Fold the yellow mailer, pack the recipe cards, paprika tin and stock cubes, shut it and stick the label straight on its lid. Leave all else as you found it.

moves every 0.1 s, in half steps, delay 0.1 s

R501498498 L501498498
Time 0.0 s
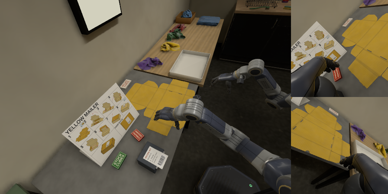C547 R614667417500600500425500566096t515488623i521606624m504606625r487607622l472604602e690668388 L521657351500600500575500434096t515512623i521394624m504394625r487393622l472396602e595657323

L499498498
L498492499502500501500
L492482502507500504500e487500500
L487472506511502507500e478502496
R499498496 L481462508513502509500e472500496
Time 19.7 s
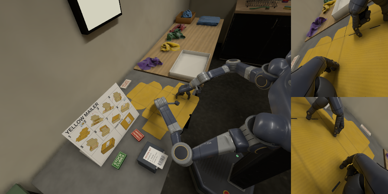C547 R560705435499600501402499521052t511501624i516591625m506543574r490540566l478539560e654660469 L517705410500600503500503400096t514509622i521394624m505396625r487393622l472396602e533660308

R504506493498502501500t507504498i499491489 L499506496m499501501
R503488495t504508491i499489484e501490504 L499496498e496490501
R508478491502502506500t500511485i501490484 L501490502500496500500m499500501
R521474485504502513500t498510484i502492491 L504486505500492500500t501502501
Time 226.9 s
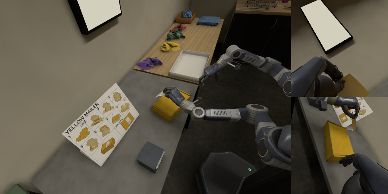C547 R599668438502600507403503477096t515488623i524606624m507607625r490540566l478539559e697645444 L526658407438547563533588467000t514455623i522446625m505446625r490457556l478458551e638660358

R394514544509470502500 L581506547500494500500e567514451
R396514544508468500500 L568512540500494500500
R398514543508468500500 L536522529
R403514540509470502500 L508532520
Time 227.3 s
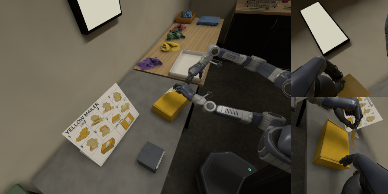C547 R577671449500599512411506455096t515488623i524606624m507607625r490540566l478539559e674642446 L542660417435547560534588468000t514455623i522446625m505446625r490457556l478458551e653663347

R439508525507482502500 L496524507
R477500507 L498508501
hold
hold
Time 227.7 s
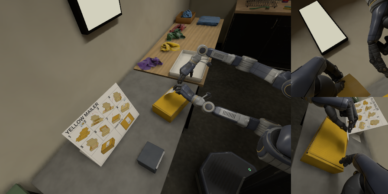C547 R565673453498599515416507446096t515488623i524606624m507607625r490540566l478539559e658639443 L542664419435547559535588468000t514455623i522446625m505446625r490457556l478458551e650671342

R502500499
Li497519490m499518488
L496500495
L496500495
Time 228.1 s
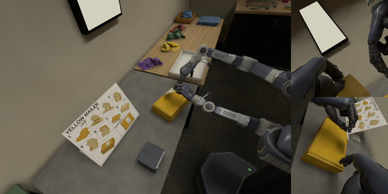C547 R566673454498599516416507446096t515488623i524606624m507607625r490540566l478539559e658639443 L542664419435547559535588468000t514456623i524447624m506446625r490457556l478458551e650671342

Li496515493m498519488
hold
hold
hold
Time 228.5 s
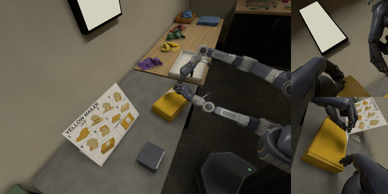C547 R566673454498599516416507446096t515488623i524606624m507607625r490540566l478539559e658639443 L542664419435547559535588468000t514456623i524447624m506446625r490457556l478458551e650671343

hold
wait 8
Lt501473486i496515492m498519487
hold
hold
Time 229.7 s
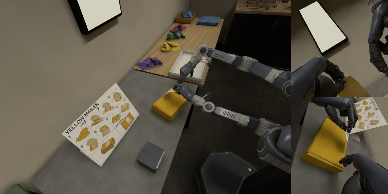C547 R566673454498599516416507446096t515488623i524606624m507607625r490540566l478539559e658639443 L542664419435547559535588468000t514456623i526448624m506446625r490457556l478458551e650671343

Li494511494
hold
Lt503473487
Lt503478490i496514494m499517490
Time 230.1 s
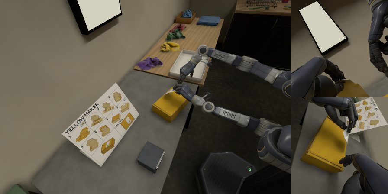C547 R566673454498599516416507446096t515488623i524606624m507607625r490540566l478539559e658639443 L542664419435547559535588468000t512456623i523447624m506446624r490457556l478458551e650671343

Lt504477489i497515493m499517489
Lt504476488i497516492
Lt504475488
Lt504474487i496514493
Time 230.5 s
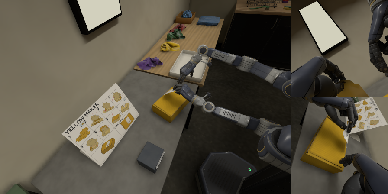C547 R566673454498599516416507446096t515488623i524606624m507607625r490540566l478539559e658639443 L542664419435547559535588468000t512456623i525448624m505446624r490457556l478458551e650671343

Li494511495
Lt505480491i495507497m500515491e503484511
Lt506482492i496508496m500513492e509466522
Re498492501 Li497511495e511454528
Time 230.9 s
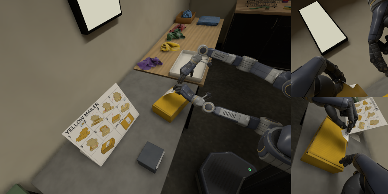C547 R566673454498599516416507446096t515488623i524606624m507607625r490540566l478539559e658639443 L542664419435547559535588468000t511456623i523447624m506446624r490457556l478458551e650670343

Le509446531
Lt508482492i497512494m504509495e508440533
Le503446530
hold
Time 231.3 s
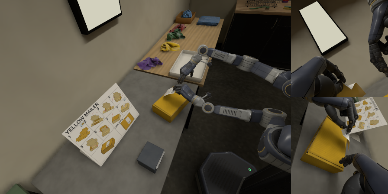C547 R566673454498599516416507446096t515488623i524606624m507607625r490540566l478539559e659638443 L542664419434547559535588469000t510456623i523447624m503447624r490457556l478458551e653659349

Lm501512493
hold
hold
R498500494 L503510497503498497500t509481492
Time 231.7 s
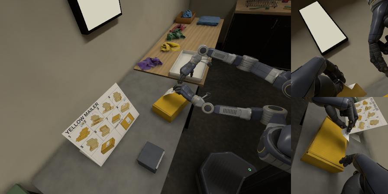C547 R566673454498599516416507446096t515488623i524606624m507607625r490540566l478539559e659638443 L542664419435547559535588468000t510456623i523448624m503447624r490457556l478458551e653655351

R496500493 L507522496507494494500
R494502493 L508528493507494494500
R494502493 L510530491505496494500
R495502491 L511530488503498497500
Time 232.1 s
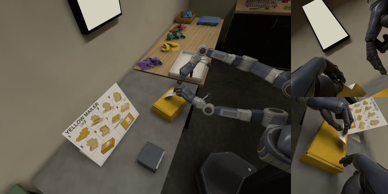C547 R564673453498599516416507446096t515488623i524606624m507607625r490540566l478539559e658638443 L543670418434547559539588473000t510456623i523448624m503447624r490457556l478458551e655658349

R492502486 L514530485
R479508473 L514530483t510481492i497513494
R465512460 L514530485
R456516453 L511530486
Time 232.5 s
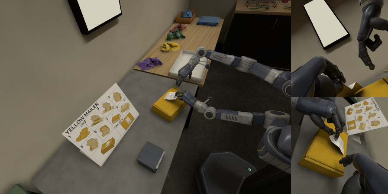C547 R560675448498599516416507446096t515488623i524606624m507607625r490540566l478539559e654639441 L546677416434547559540588474000t511456623i522448624m503447624r490457556l478458551e657660346

R455518449 L511530488
R458520450e466500483 L510530491
R461520455 L508524491
R470522461 L504514493t511480491i499514493
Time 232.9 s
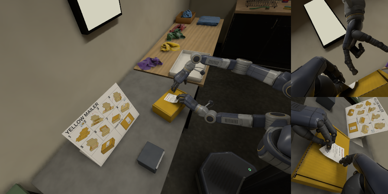C547 R551679439498599516416507446096t515488623i524606624m507607625r490540566l478539559e648640438 L548683414434547559540588474000t511456623i521447624m503447624r490457556l478458551e657661345

R476526470 Lt512477490i498516492m502513492
R487524483 Lt511480491i498514493m502511493
R498522492 Lt509480491i495512494
R501522498 Lt508476489i493513494m502511494
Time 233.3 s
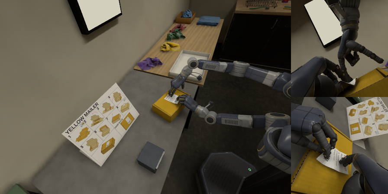C547 R547685434498599515416507446096t515488623i524606624m507607625r490540566l478539559e644642436 L548684413434547559540588474000t514457623i526449624m505447623r490457556l478458551e657661345

R502524499 Lt508473486i495516491m499516490
R504522499m499500501 Lt507478490i496513493m499514492
Lt507476488i495513493
R502520499m500500502 Lt509472486i495515492
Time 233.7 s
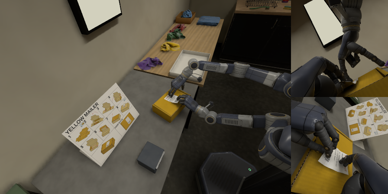C547 R547686434495599515416504446096t515488623i524606624m506607624r490540566l478539559e645644436 L549684414434547559540588474000t513457624i524449623m503447623r490457556l478458551e657661345

Lt510468482i494516491m503514491
L499500496i493514492
Rm500500502 Li493515492m503515491
Rm500500503 Lt509469483i494516491m500516490
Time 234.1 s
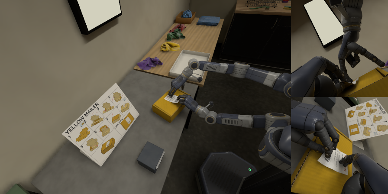C547 R547686434494599514416503446096t515488623i524606624m507606624r490540566l478539559e645645436 L549684414434547559540588474000t514457623i523449623m505447623r490457556l478458551e657661345

Lt509472485i496516491m500515491
Lt508476489i496513493m501513493
Rm499501502 L498498499t504489496i498506497m501506497
L496494499t501500500i500499500m501500500
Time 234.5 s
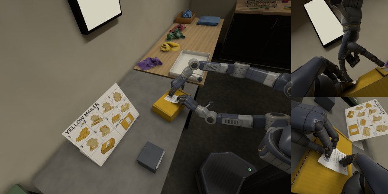C547 R547686434494599514416502446096t515488623i524606624m507606626r490540566l478539559e646645436 L549684414434547559540588474000t513458623i524449623m501447623r490457556l478458551e657661345

L494492500t501501500i500498500m502498500
Rm500502501 L494494500t500502500i500497500m500497500
Rm500502501 L494494502t500503500i500496500m500496500
L494494502t500507500i500494501m501494501r500501502l500501501
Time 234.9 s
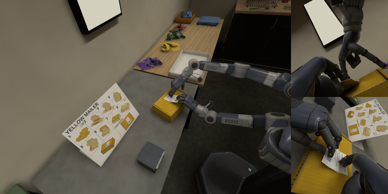C547 R547686434494599514416502446096t515488623i524606624m506606626r490540566l478539559e646645436 L548683414434547559540588474000t514460624i524446623m504445624r490457556l478458551e657661345

L496496501t501509500m502496501r500502506l501502505
Rm500502500 Lt502509500i500496501m502497501r500501504l500502504
Rm500503500 Lr500503504l501502504
Lt502504501i499498501r500502504l501501504
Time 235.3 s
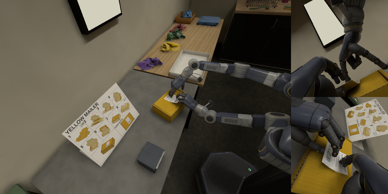C547 R547686434494599514416502446096t515488623i524606624m506606625r490540566l478539559e646645436 L547682414434547559540588474014t514469624i524441624m506440625r490458560l478460555e656661345

R502520499 Lt502502501l501500504
Lt502500501
L500500500t503499500r500500502
L501500502t503498500l500500501
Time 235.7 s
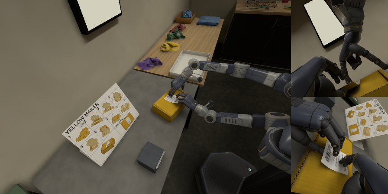C547 R547686434494599514416503446096t515488623i524606624m506606625r490540566l478539559e645645436 L548682414434547559540588474017t514471625i523439625m506439625r490461565l479461559e656661345

Lt503498500r500499501
Lt503497500r500499501
Rm500503501
Lt503498500
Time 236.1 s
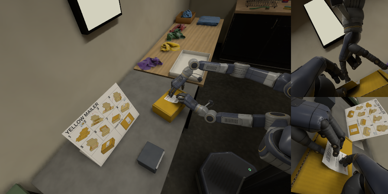C547 R547686434494599514416503446096t515488623i524606624m506606625r490540566l478539559e645645436 L548682414434547559540588474015t514469624i523439625m506439625r490460566l478461560e656661345

L502500499
L510500491t503499500
L518500482
L520498477500498500500t500499500
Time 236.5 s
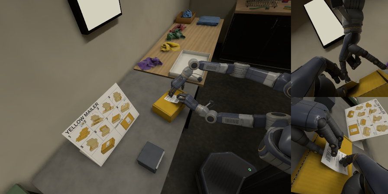C547 R547686434494599514416503446096t515488623i524606624m507606625r490540566l478539559e645645436 L549682414435547559540588474014t517468625i523439625m506439625r490460566l479461560e657660345

L520500477t498500500
L518500478
L518500478
L520500477
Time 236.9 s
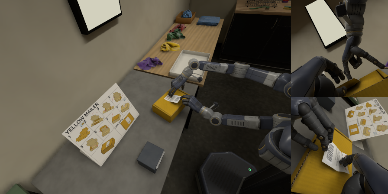C547 R547686434494599514416503446096t515488623i524606624m506607625r490540566l478539559e645645436 L554682409434547559540588474013t515467624i523439625m506439625r490460566l479461560e662658341

L519502480
L511500486
hold
hold
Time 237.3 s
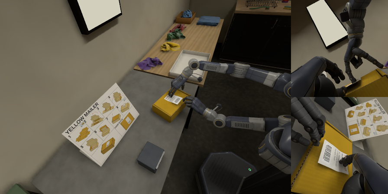C547 R547686434494599514416503446096t515488623i524606624m506607625r490540566l478539559e645645436 L558682405434547559540588474013t515467624i523439625m506439625r490460566l479461560e666657338

Rm500501501
hold
hold
hold
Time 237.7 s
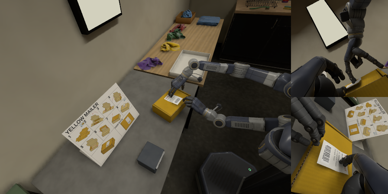C547 R547686434494599514416503446096t515488623i524606624m506607625r490540566l478539559e645645436 L558682405434547559540588474013t515467624i523439625m506439625r490460566l479461560e666657338

Rm500501502 L498500499
hold
hold
hold
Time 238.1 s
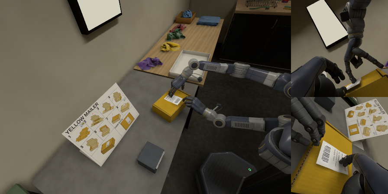C547 R547686434494599514416502446096t515488623i524606624m506607626r490540566l478539559e645645436 L558682405434547559540588474013t515467624i523439625m506439625r490460566l479461560e666657338

hold
hold
hold
L507500517493504498500
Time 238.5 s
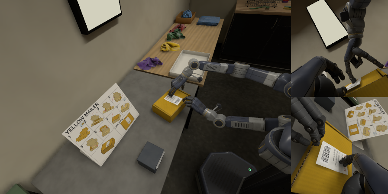C547 R547686434494599514416502446096t515488623i524606624m506607626r490540566l478539559e645645436 L558682406434547559540588474013t515467624i523439625m506439625r490460566l479461560e666657338

L516500539486506494500
Rm500501500 L520500546483506493500
L515502543486506494500
L501504537491506497500
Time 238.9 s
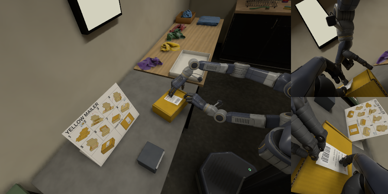C547 R547686434494599514416502446096t515488623i524606624m506607625r490540566l478539559e645645436 L561682414438555556542583464013t515467624i523439625m506439625r490460566l479461560e666654339

L485504532
Rm500500501 L479508527
L479508521
L479508515
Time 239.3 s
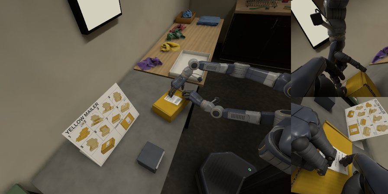C547 R547686434494599514416503446096t515488623i524606624m506607625r490540566l478539559e645645436 L559683421440557555542582461013t515467624i523439625m506439625r490460566l479461560e663654343

Rm500500502 L480506508
L485504500
L489502493
L491500490
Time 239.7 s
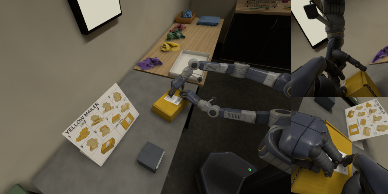C547 R547686434494599514416503446096t515488623i524606624m506607625r490540566l478539559e645645436 L555684422440557556542582461013t515467624i523439625m506439625r490460566l479461560e659656346

L491500490
L491500490
L491502492
L494502493
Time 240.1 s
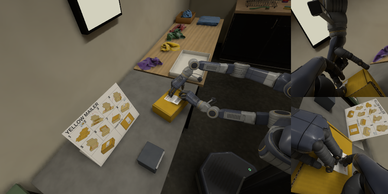C547 R547686434494599514416503446096t515488623i524606624m506607625r490540566l478539559e645645436 L554684420440557556542582461013t515467624i523439625m506439625r490460566l479461560e659657345

Rm500499502
hold
Lt499502500
hold
hold
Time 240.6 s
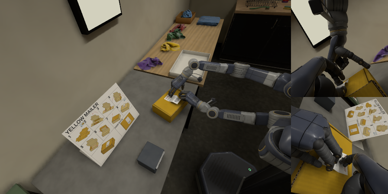C547 R547686434494599514416502446096t515488623i524606624m506606625r490540566l478539559e645645436 L554685420440557556542582461013t515467624i523439625m506439625r490460566l479461560e659658345

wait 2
Lt499503501
L500500500
Rm500500501 L504500505
L507500508
L507500510
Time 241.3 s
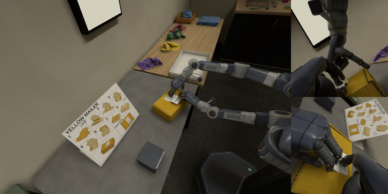C547 R547686434494599514416502446096t515488623i524606624m506606625r490540566l478539559e645645436 L554684420440557556542582461013t514467624i523439625m506439625r490460566l479461560e659657345

L509498508
L513496502
L517492495t501502500
L520488482t501500500
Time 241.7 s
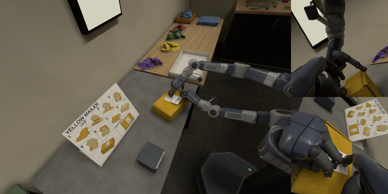C547 R547686434494599514416502446096t515488623i524606624m506607625r490540566l478539559e645645436 L557684422440557556542582461015t514469625i523439625m506439625r490460566l479461560e660655345

L519486471t501499500
L520486461t500498500
L515488460
L507494475
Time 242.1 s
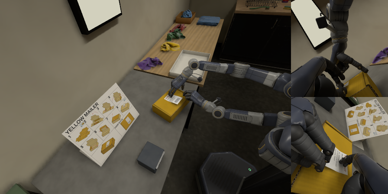C547 R547686434494599514416503446096t515488623i524606624m506607625r490540566l478539559e645645436 L561681417440557556542582461015t515469625i523439625m506439625r490460566l479461560e665654340

hold
hold
hold
hold
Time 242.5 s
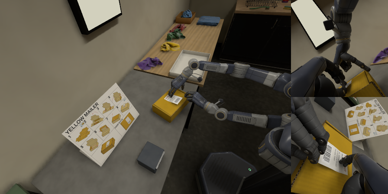C547 R547686434494599514416502446096t515488623i524606624m506607625r490540566l478539559e645645436 L562680414440557556542582461014t515468625i523439625m506439625r490460566l479461560e667654338

Rm500499501
hold
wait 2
L479500473502500501500
L457500448506500505500
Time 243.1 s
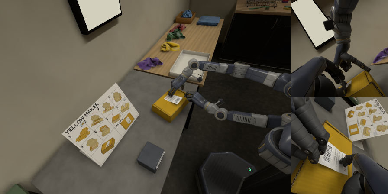C547 R547686434494599514416503446096t515488623i524606624m506607625r490540566l478539559e645645436 L562680413440557556542582461014t515468625i523439625m506439625r490460566l479461560e667654338

Rm501499502 L449502440506500507500e480538498
L449502442506500507500e476534503
L446502452e471530513
L439502464499500498500
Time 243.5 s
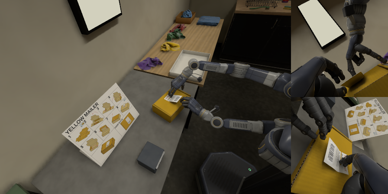C547 R547686434494599514416503446096t515488623i524606624m506606625r490540566l478539559e645645436 L551680401437552558538586465014t515468625i523439625m506439625r490460566l479461560e663662337

L434502480493500492500
L435504492490500488500
Rm500499502 L458512498491500490500
L481520499494500493500
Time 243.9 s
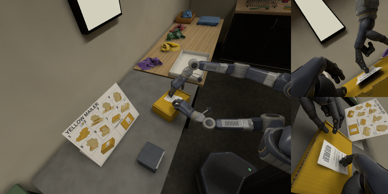C547 R547686434494599514416502446096t515488623i524606624m507606625r490540566l478539559e645645436 L538681397440558555543581460014t515468625i523439625m506439625r490460566l479461560e653664346

L494524500497500497500
L496526501497500497500e494504502
Le497498503
L498510501t500505501
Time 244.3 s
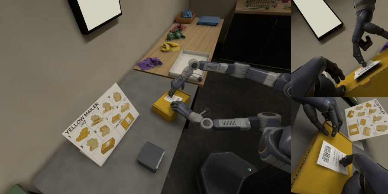C547 R547686434494599514416503446096t515488623i524606624m506607626r490540566l478539559e645645436 L537686398442561554545579458008t515462623i523439625m506439625r490460566l479461560e650664348

Lt500507501
Lt500508501
Rm501498501 Lt500510502
R510520493 Lt500511502
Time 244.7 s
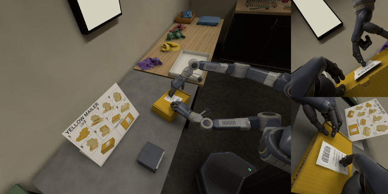C547 R547686434494599514416503446096t515488623i524606624m506607626r490540566l478539559e645645436 L537686398442562554545579458008t515462623i523439625m506439625r490460566l479461560e650664348

R525520478 Lt501512503
R536520466 Lt501513503
R541518463e527504513 Lt501514503
R543516462m504494502 Lt501514503
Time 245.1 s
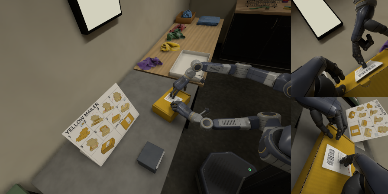C547 R551686429494599515415503447096t515488623i522607623m503610625r490540566l478539559e649646437 L537686398443562554545579458009t515463623i523439625m506439625r490460566l479461560e650663348

R543516462503498489500i502498501 Lt500515503
R533516471i502498501m505492502 Lt500516503
Ri501498501m506491502 Lt500517503
R499512502502498491500m506490502 Lt501518503
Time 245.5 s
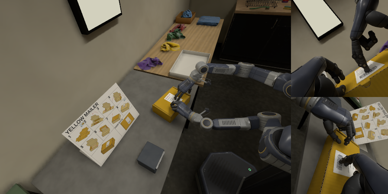C547 R558686424495599515415504447096t515488623i524606624m503611625r490540566l478539559e656648440 L537685398442562554545579458010t515464623i523439625m506439625r490460566l479461560e650663348

R479510521m506489502
R466510533m505489502 Lt501519503
R461510543 Lt500520503
R459510546i499501500 Lt500521503
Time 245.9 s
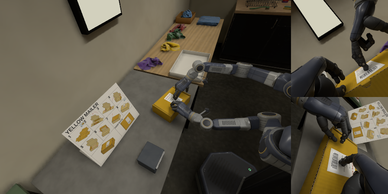C547 R552686428496599514416504446096t515488623i525604625m513603625r490540566l478539559e651647438 L537685398442561554545579458010t515464623i523439625m506439625r490460566l479461560e650664348

R459510546m498497501
R469510535m497499501e459478481 Lt500522503
R484512517m496500501
Rm495502501 Lt500523503
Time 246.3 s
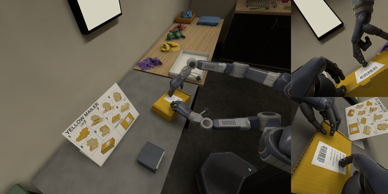C547 R545685435496599514416505446096t515488623i524604625m512600625r490540566l478539559e642643434 L537685398442561554545579458011t515465624i523439625m506439625r490460566l479461560e650664348

Rm495504501 Lt500523503
Rm495505501 Lt500524503
R501512504m495505501
Rm494506501 Lt500525503
Rm494506501
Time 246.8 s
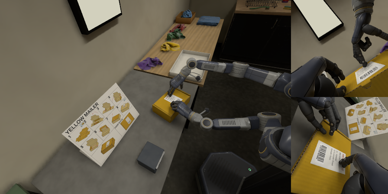C547 R545685435496599515416505446096t515488623i524604625m508602626r490540566l478539559e642642434 L537685398442561554545579459011t515466624i523439625m506439625r490460566l479461560e650664348

Rm494506500
Rm495507500 Lt501525502
L498502499500500500500t501526502
R499512502m497508499
hold
